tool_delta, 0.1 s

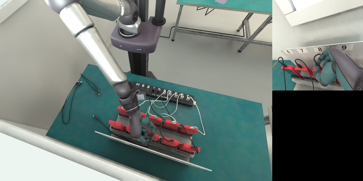R 43 553 66, 75 59 -30, -39 2 -92, 0, tips 18 36 106, 19 53 108, 7 45 63, -10 42 56, -22 42 51. Base. Camera 754, -5 89 45, 100 6 0

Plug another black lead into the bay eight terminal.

R497500502500500500500t502514492i503487491m500500500r499499501l500500500 B500500500
